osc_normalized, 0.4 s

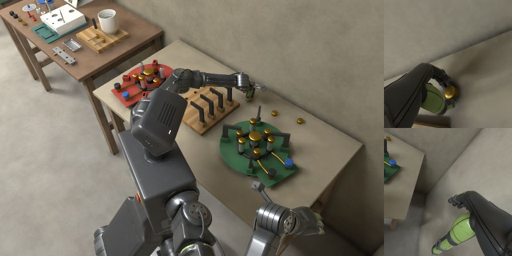R 298 -360 1154, 1 0 -100, 100 -1 1, 96, tips 15 -12 123, 21 106 124, 4 106 125, -13 107 122, -28 104 102. L 638 428 835, 1 0 -100, -74 -68 0, 23, tips 15 -27 124, 24 -65 125, 6 -65 125, -10 -41 61, -21 -40 55. Base. Camera -84 -631 2082, 23 61 -76, 91 -41 -6

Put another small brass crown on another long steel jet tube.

[0.000, 0.000, 0.000, 0.000, 0.000, 0.000, -1.00, 0.000, 0.000, 0.000, 0.000, 0.000, 0.000, 0.000, 0.000, 0.000, 0.000, 0.000, 0.000, 0.000, 0.000, 0.000, -0.004, 0.005, 0.158, 0.000, 0.000, 0.000, 0.84, 0.001, -0.008, -0.006, -0.005, 0.006, 0.001, -0.005, 0.008, -0.005, 0.001, -0.006, -0.026, -0.005, -0.005, -0.017, 0.000, 0.000, 0.000]
